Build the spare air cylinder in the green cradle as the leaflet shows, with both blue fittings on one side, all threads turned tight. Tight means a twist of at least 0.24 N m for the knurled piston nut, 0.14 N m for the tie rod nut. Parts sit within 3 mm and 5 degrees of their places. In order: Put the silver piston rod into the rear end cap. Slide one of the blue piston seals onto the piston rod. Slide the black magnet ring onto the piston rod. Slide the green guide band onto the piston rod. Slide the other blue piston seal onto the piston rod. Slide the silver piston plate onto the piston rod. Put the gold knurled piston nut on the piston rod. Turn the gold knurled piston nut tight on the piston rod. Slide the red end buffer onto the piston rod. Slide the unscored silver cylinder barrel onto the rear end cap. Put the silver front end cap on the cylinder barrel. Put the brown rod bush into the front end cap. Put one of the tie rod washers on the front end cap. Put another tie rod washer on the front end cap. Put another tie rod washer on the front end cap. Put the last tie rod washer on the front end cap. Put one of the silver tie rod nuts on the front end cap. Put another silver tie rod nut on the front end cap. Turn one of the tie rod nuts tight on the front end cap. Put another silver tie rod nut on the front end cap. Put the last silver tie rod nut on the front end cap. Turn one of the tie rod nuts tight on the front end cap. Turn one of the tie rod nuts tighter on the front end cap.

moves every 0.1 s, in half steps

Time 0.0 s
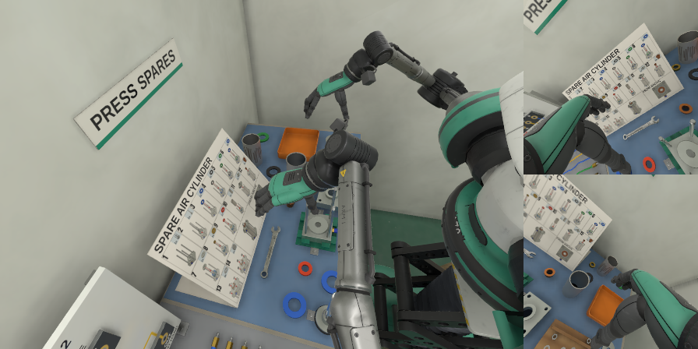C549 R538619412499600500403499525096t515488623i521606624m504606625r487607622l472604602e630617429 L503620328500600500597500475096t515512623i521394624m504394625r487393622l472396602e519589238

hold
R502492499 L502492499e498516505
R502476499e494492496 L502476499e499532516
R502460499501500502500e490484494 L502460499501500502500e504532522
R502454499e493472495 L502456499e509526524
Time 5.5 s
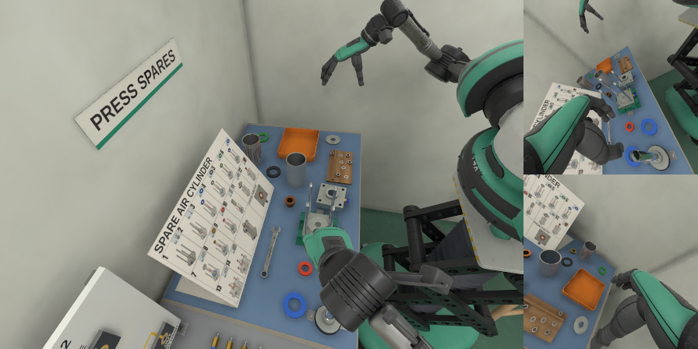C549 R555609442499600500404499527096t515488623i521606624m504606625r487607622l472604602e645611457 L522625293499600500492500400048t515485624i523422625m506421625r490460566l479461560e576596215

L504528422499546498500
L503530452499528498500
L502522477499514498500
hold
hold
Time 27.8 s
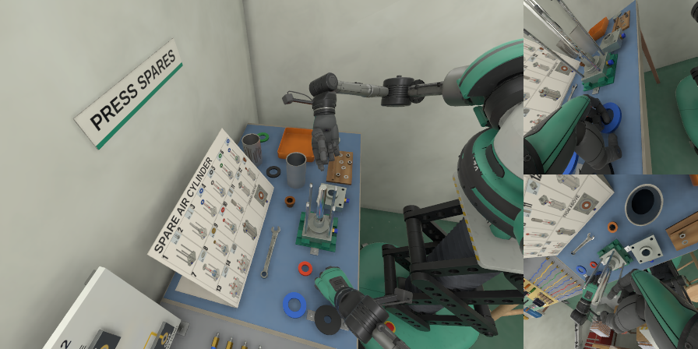C549 R527623365495506400500600506013t515527625i516566625m506544574r490540566l479539560e604625442 L532686301500600500526500403009t517470607i518435607m506457575r490460567l478461560e581605214

Li500505501
Li500505500
Lt500499500
Lt500498500i500505500
Lt500498500
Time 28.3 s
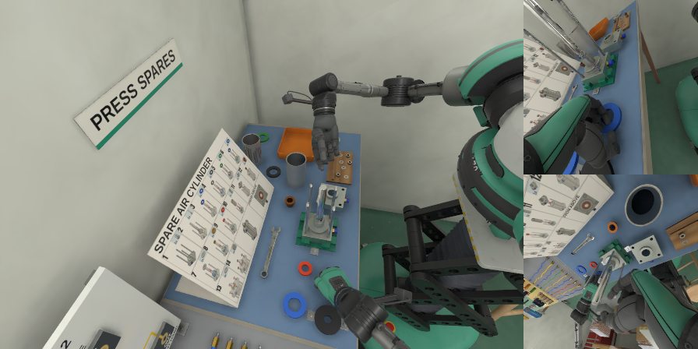C549 R527623365495506400500600506013t515527625i516566625m506544574r490540566l479539560e604625442 L531686301500600501526501403003t517467607i518440608m506457575r490460567l478461560e581605214

Lt500501500i500501500
Lt501498498i501503498m500500499r500500498l501500499
Lt501494497i501506497m500500497r500500497l501500497
Lt501492496i502508496r500500497
Lm500500497r500500497l501500497
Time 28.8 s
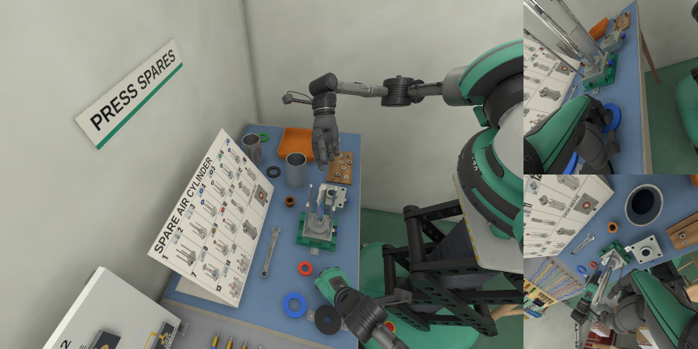C549 R527623365495506400500600506013t515527625i516566625m506544574r490540566l479539560e604625442 L531686301500600500526501403002t518466605i519440607m506456572r490460564l479461557e581605214

Lt500492497i501509497m500500497r500500497l501500497
Lm500500497r500500497
L501498497i501509496m500500497r500500497l500500498
L501490497m500500497r500500497l500500498
L499476498
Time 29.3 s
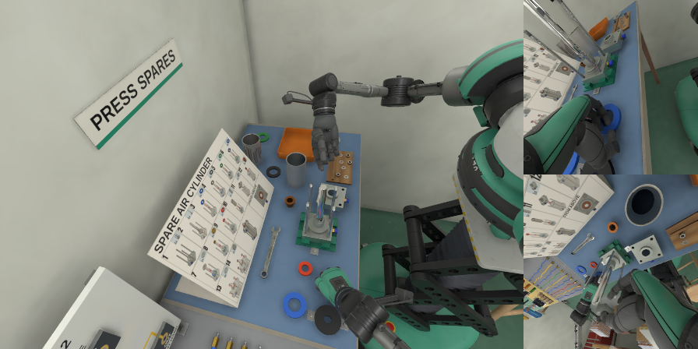C549 R527623365495506400500600506013t515527625i516566625m506544574r490540566l479539560e604625442 L532684301500600500526500403002t518466606i518441608m506456567r490460559l479461553e581604214

L500464500t501492496m500500497r500499498l500499498
L498446505500496500500
L495426516500486500500
L489410523500478500500m500499498r499499499l500499499
L487402527500474500500
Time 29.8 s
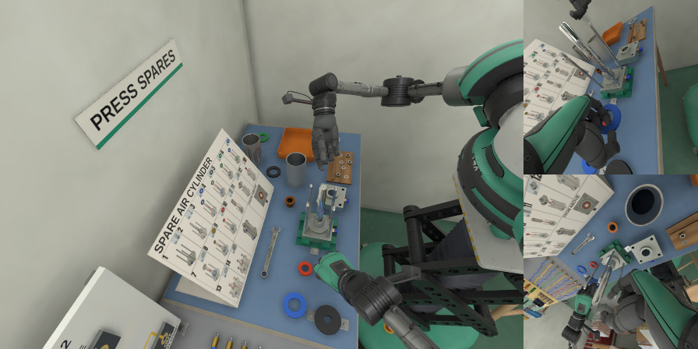C549 R527623365495506400500600506013t515527625i516566625m506544574r490540566l479539560e604625442 L530665305500600500537500407002t518466606i518441608m506456564r490459557l478459552e581597213

L487398529500474500500
L487398531500472500500t500492496r500499499l500499499
L488400535502472499500
L491404540502472499500e459540525
L493408548500472500500e438556542
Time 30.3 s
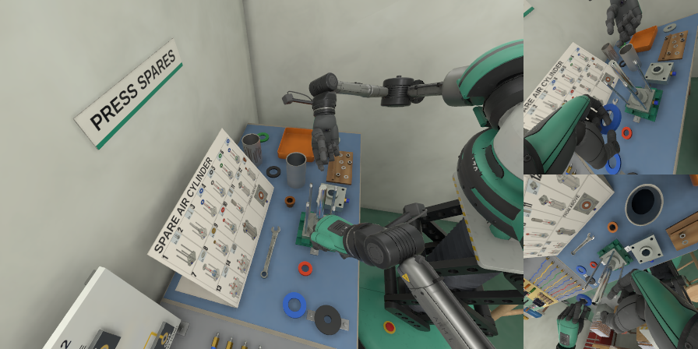C549 R527623365495506400500600506013t515527625i516566625m506544574r490540566l479539560e604625442 L527638314500600500560501420002t518466606i518441608m506455563r490458556l478458551e575600216

L495410556500472500500e419560565
L500420567500472500500
L508436579499470498500
L514458587499470498500
L521482592500474500500
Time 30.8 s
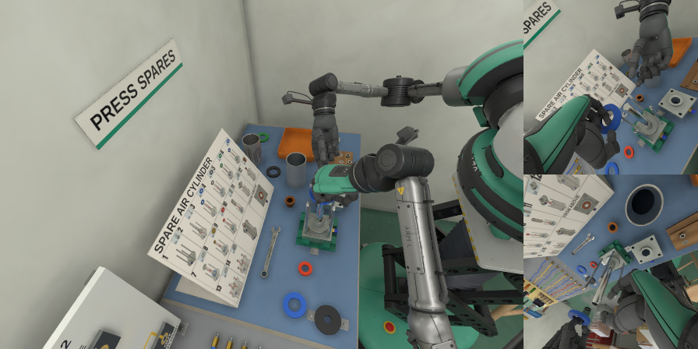C549 R527623365494506400500600506013t515527625i516566625m506544574r490540566l479539560e604625442 L528621335500600500579500439002t518466606i518441608m506455563r490458556l478458551e551613241

L521504572500480500500
L513520540500490500500
L504522513500496500500
L501512502
hold
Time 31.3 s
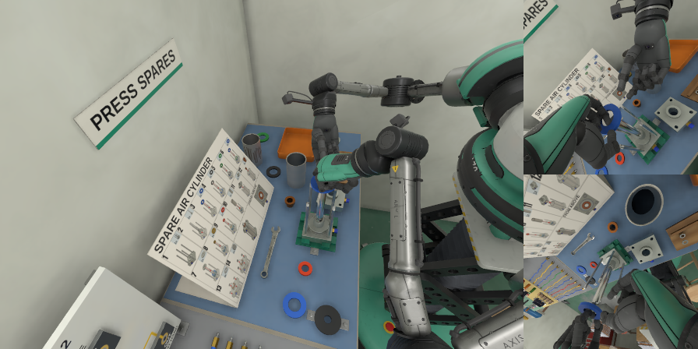C549 R527623365495506400500600506013t515527625i516566625m506544574r490540566l479539560e604625442 L531625343500600500584500445002t518466606i518441608m506455563r490458556l478458551e545615253

hold
hold
R496500484
R493500468500502500500
R495500462
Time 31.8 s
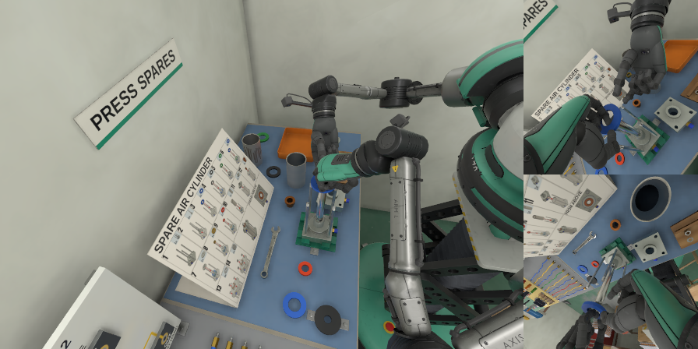C549 R526623360494506400500600506013t515527625i516566625m506544574r490540566l479539560e602625440 L531625343500600500584500445002t518466606i518441608m506455563r490458556l478458551e545615253

R496500466
R497500472
R500500478
R502498486
hold
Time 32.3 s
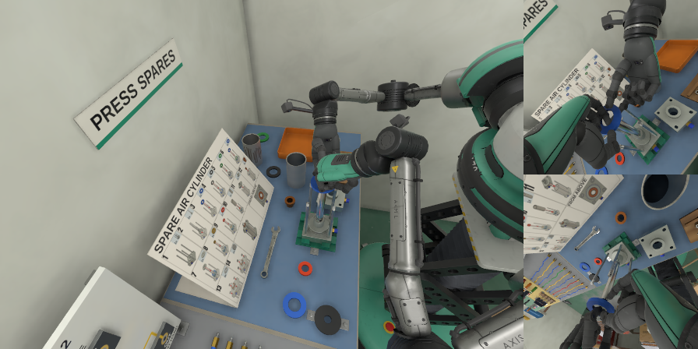C549 R525623354494506400500600506013t515527625i516566625m506544574r490540566l479539560e599626438 L531625343500600500584500445002t518466606i518441608m506455563r490458556l478458551e545615253

hold
Rt501505500i500497500
Rt500507500i500495500
R500500500i500495500
Rt500506500i500495500
R500500500t500506500i500495500
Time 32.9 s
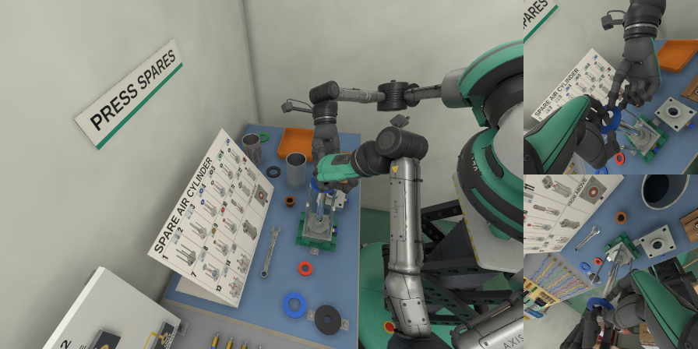C549 R525623354494506400500600506003t515534625i516561626m506544574r490540566l479539560e599626438 L531625343500600500584500445002t518466606i518441608m506455563r490458556l478458551e545615253

Rt500506500i500494500
Rt500506500i501494500
Rt500503499i500497499
Rt501508497i501493497m500500499r500500499l500500499
Rt501514495i502488495m500500497r500500497l500500497
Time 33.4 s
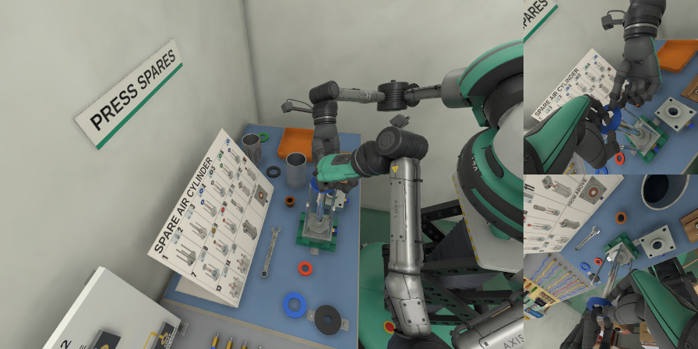C549 R525623354494506400500600506000t515538625i516557626m506544574r490540566l479539559e599626438 L531625343500600500584500445002t518465606i518441608m506455563r490458556l478458551e545615253

Rt502517494i503485494 Lt500493497i502510494r500499500
Rm500500497r500500497l501500497
Rm500500497r500500497l501500498
Rm500500497l500500498
Rm500500497r500500497l500500498
Lt500495498i501507496
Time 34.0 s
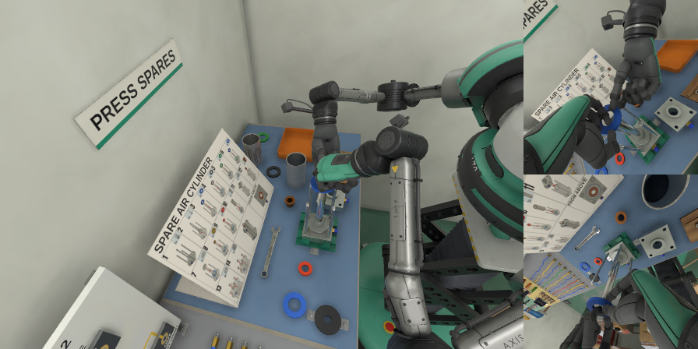C549 R525623354494506400500600506000t515540625i517556626m506544568r491540560l479539554e599626438 L531625343500600500584500445002t518466606i518441608m506455563r490457556l478458551e545615253

Rm500500497r499500497l500501498 Lt500498499i500503499
Lt500501500i500499500
Rm500500497r500501498l500501498 Lt500502500
Lt500502500i500498499
Lt500503500i500497500
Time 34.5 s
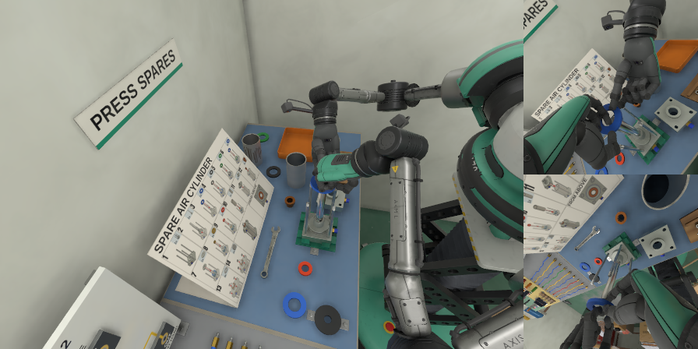C549 R525623354494506400500600506000t515540625i517556625m506544564r491541557l479541552e599626438 L531625343500600500584500445005t518468606i518439607m506455563r490457556l478458551e545615253

Rm500501498r499501499l500501499 Lt500505500i499494500m500501502r500501502l500501501
Lm500501506l500502504
Lm500502507r500502506l501502506
Rt503515494r500502499 Lm500500506r500501504l500500504
L500498500m500500505l501500502
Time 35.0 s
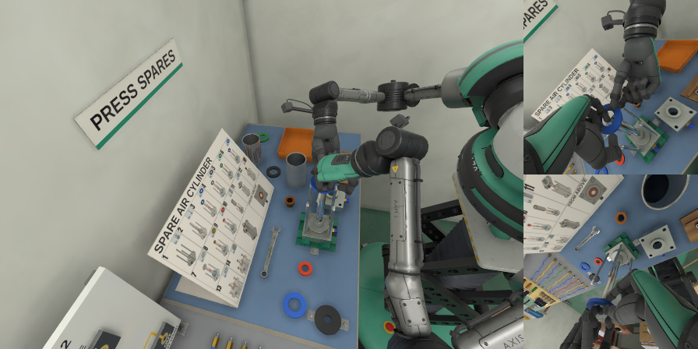C549 R525623354494506400500600506000t515540624i517556625m506545562r490542556l478542551e599626438 L531625343500600500584500445012t518472606i517434608m506457571r490459562l478460556e545615253

L500486500m500499504r500500502l500500502
L501472497
L497460486r500500502l500500502
R500500500 L495454471r500500502e498474483
R503508501 L492458466r500500502l501500501e501464470
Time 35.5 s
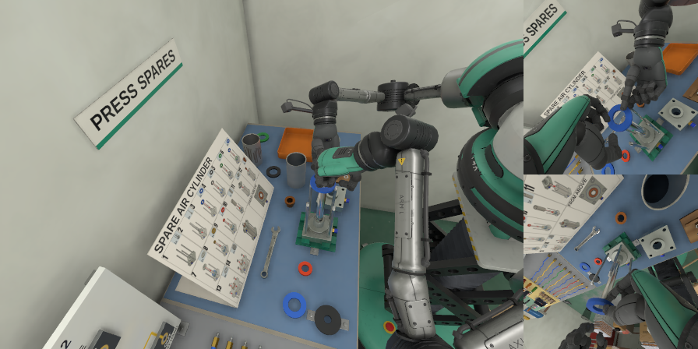C549 R525623355494506400500600506000t515540624i517556625m506545562r490543556l478542551e599626438 L530616339500600500584500445012t518472606i517434608m506456574r490459564l478460558e544611252

R503516501 L490466467r500500502e504462464
R501524502 L486482467e513476462
R501528502 L479496463500502500500l500501501
R500536500 L468506449500504500500
R502546499 L457508432500506500500
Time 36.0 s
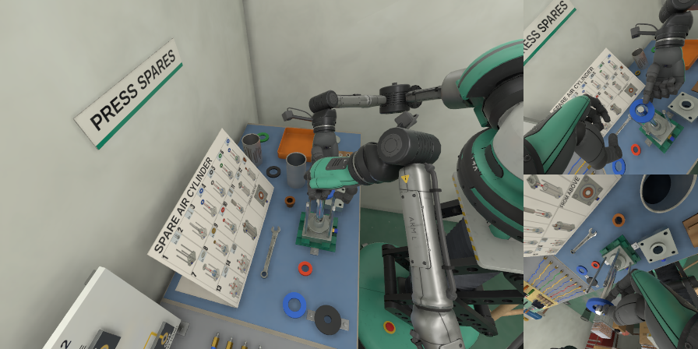C549 R526632355494505400500600505000t515540624i517556625m506545562r490543556l478542551e602629438 L523613327500600500582500443012t518472606i517434608m506456574r490459566l479461560e549606240

R501556497 L452508421500506500500
R501564497 L449508420500506500500
R500566500 L449510420500506500500
R500566500t504515495 L449510420500504500500
R502568499 L449508420501504502500
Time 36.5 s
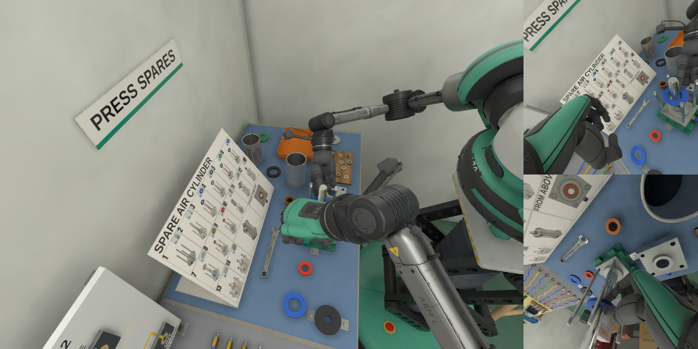C549 R526649355494506400500600506000t516540625i517556625m506545562r490543556l478542551e606634436 L509616305500600500579500439012t518472606i517434608m506456574r490459566l478461560e564602223

R500566500 L449508420501506502500
R500554500 L450508422498506501500
R502540499 L454508429498504501500
R500522500499500498500 L464506446500504500500
R500508500 L477504462
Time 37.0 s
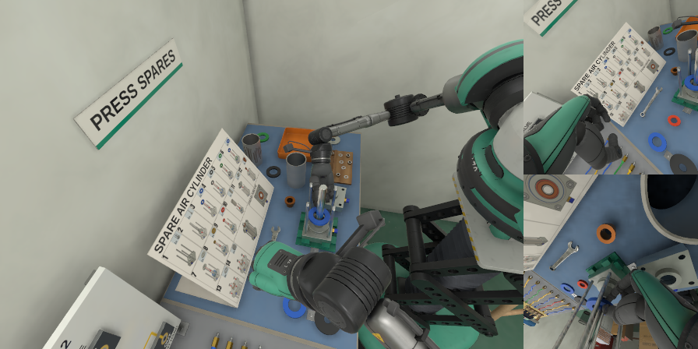C549 R526661355494505400501600505000t516540625i517556625m506545562r490543556l478542551e608638434 L497618287500600500576500435012t518472606i517434608m506456574r490459566l478461560e573597216

L488502481
L497500495
hold
hold
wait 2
R500498500507500501500t503513496i500489496
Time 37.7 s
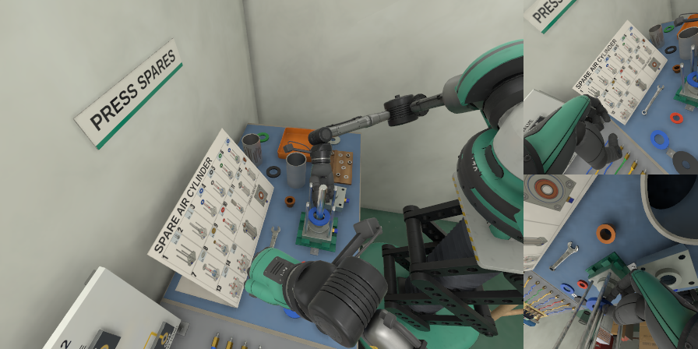C549 R526661355494506400501600506000t516540625i517556625m506545562r490543556l478542551e608638434 L496618286500600500576500435012t518472606i517434608m506456574r490459566l478461560e574596216

R502498499513500500500t503511496i500491497
R501498497515500499500t503509497i501493498
R501500497516500501500t502508497i501493498m500500501r500500501
R501500497516500501500t501507498i501494498l500500501
R501498497515500499500m500500502r500499502
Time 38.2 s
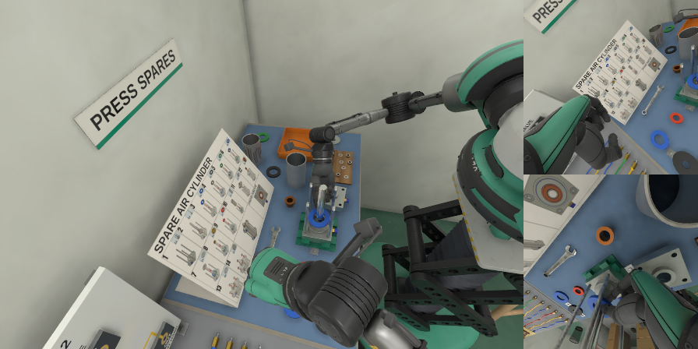C549 R526661354494520402501598520000t517539625i516557626m507545563r490543557l478542551e606635434 L496618286500600500576500435012t518472606i517434608m506456574r490459566l478461560e574596216

R503498496517500498500t501506498m500500502l501499502
R501500497515500499500t500506498m500499503r500499502
R501504497512500501500i500495498
R502508499507500501500l500500501
R501506502m500500501r500500501l500500501
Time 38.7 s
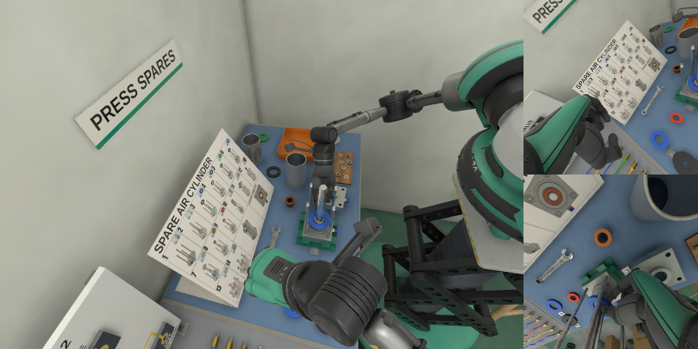C549 R526663354494531405501595531000t516539625i516557625m507544566r490542559l478541553e603633434 L496618286500600500576500435012t518472606i517434608m506456574r490459566l478461560e574596216

R500502504i501495499m500500501
R499500507
R500500509t500505499
R501504506m500500501
R501510502
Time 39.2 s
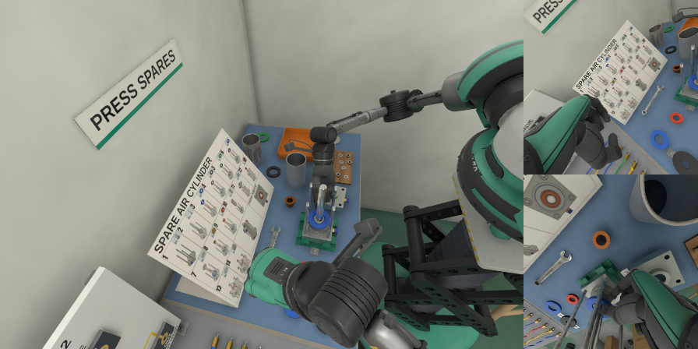C549 R526664355494531405501595531000t516539625i516558626m507544568r490542560l478541554e604633435 L496618286500600500576500435012t518472606i517434608m506456574r490459566l478461560e574596216

R501514502
R501514502e499498503
R500512500
R500510500t500504499i500496499l500500501
Rt500501500i500499500l500500501
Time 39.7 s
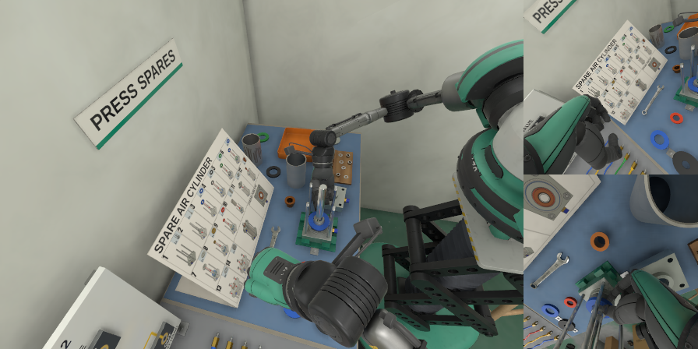C549 R526667356494531405501595531000t515539625i516558626m507544568r490542560l478541554e604634435 L496618286500600500576500435012t518472606i517434608m506456574r490459566l478461560e574596216

R501500502t501500500i500501500l500500499
R502498504t500499500i500501500l500500499
R500496504t500498500i500502500
R500496509t500497500i500503500
R502500513t500493499i499505499m500500501r500500501l501500501
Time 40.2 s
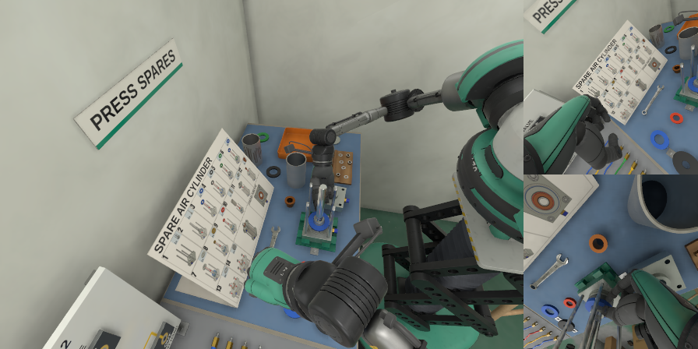C549 R526666357494531405501595531002t516536625i516561626m507544568r490542560l478540554e604633435 L496618286500600500576500435012t518472606i517434608m506456574r490459566l478461560e574596216

R503504514m500500502r500499503l501499502
R501504515i499502499m500499503r500498503l501499504
R500504522i500499500m500499504r500498503l500499504
R502502530t499500500r500500502
R503500532r500500502l500500502
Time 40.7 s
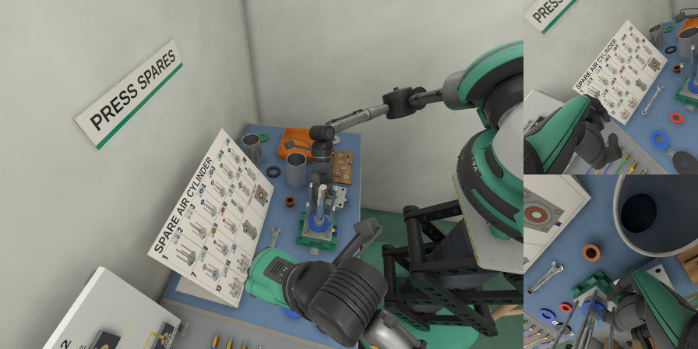C549 R527667363494531405501595531007t515531624i515562625m507543573r490540564l478539558e607633438 L496618286500600500576500435012t518472606i517434608m506456574r490459566l478461560e574596216

R503498528m499501502r500500502
R502498517
hold
R500500500
hold
R500496500
